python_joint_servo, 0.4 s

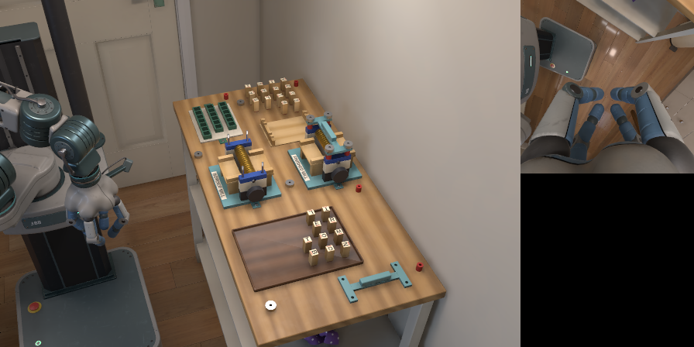R joints 31 -80 -3 113 0 70 69, 402 142 199, 0 0 -100, 94 -34 0, 24, tips 0 -21 157, 21 0 157, 0 22 157, -21 0 158. Torso joints 589. Base. Camera 1309 171 1141, -69 26 -68, 36 93 0
arm.servo_j([0.545, -1.397, -0.061, 1.977, -0.002, 1.222, 1.201])
arm.gripper.move(0.024)
arm.move_thumb(0.000, -0.021, 0.157)
arm.move_index(0.021, 0.000, 0.157)
arm.move_middle(0.000, 0.022, 0.157)
arm.move_ring(-0.021, 0.000, 0.158)
torso.move(0.589)
base.move(0.000, 0.000, 0.000)

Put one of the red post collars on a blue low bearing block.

arm.servo_j([0.545, -1.401, -0.065, 1.979, 0.001, 1.223, 1.202])
arm.move_thumb(0.000, -0.022, 0.158)
base.move(-0.058, 0.001, -0.012)
